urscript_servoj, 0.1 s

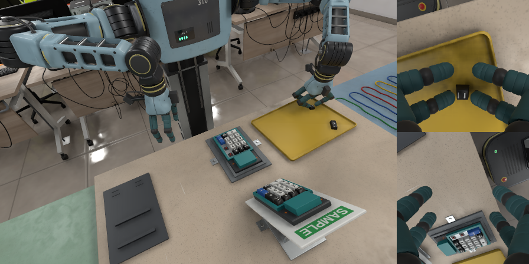R joints 117 63 -117 130 -83 80 88, 369 -215 135, 0 0 -100, -90 43 0, 70, tips 19 -43 131, 19 43 131, -19 43 131, -19 -43 131. L joints 82 68 -103 108 -95 80 116, 393 320 8, -17 4 -99, 25 97 0, 17, tips 19 17 109, 19 -16 109, -19 -16 109, -19 16 109. Torso joints 702. Base. Camera 817 -248 543, -67 18 -72, 39 91 -13
servoj([2.0395, 1.1073, -2.0481, 2.2682, -1.4453, 1.4013, 1.5439]) # right
rq_move(96) # right
set_thumb([0.019, -0.043, 0.131]) # right
set_index([0.019, 0.043, 0.131]) # right
set_middle([-0.019, 0.043, 0.131]) # right
set_ring([-0.019, -0.043, 0.131]) # right
servoj([1.4340, 1.1936, -1.8001, 1.8876, -1.6553, 1.4008, 2.0257]) # left
rq_move(216) # left
set_thumb([0.019, 0.017, 0.109]) # left
set_index([0.019, -0.016, 0.109]) # left
set_middle([-0.019, -0.016, 0.109]) # left
set_ring([-0.019, 0.016, 0.109]) # left
set_torso([0.702])
set_base([0.000, 0.000, 0.0000])

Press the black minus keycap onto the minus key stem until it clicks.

set_thumb([0.019, -0.044, 0.131]) # right
servoj([1.4334, 1.1930, -1.8002, 1.8900, -1.6578, 1.3993, 2.0295]) # left
rq_move(217) # left
set_index([0.019, -0.016, 0.110]) # left
set_middle([-0.019, -0.017, 0.110]) # left
set_base([0.000, 0.000, 0.0002])
